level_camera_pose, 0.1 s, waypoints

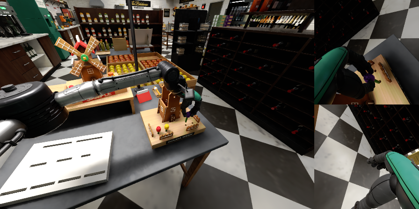R 470 155 151, 0 100 1, 56 -1 83, 96, tips 15 -12 123, 21 106 124, 4 106 125, -13 107 122, -28 104 102. L 139 316 326, 2 100 -1, -94 2 -34, 14, tips 15 -32 124, 24 -59 126, 6 -62 125, -10 -43 56, -22 -42 51. Base. Head -4 30. Camera 448, 1 63 77, 100 -1 0
R617539288500600501556499583096t500500500i500500500m500500500r500500500l500500500 L535579332502600499406502466014t500500500i500500500m500500500r500500500l500500500 B500500500 E500500

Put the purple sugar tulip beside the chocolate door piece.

R618539288500600500556499583096 L537584335503600500408503462000t501489497i499505498m500506498
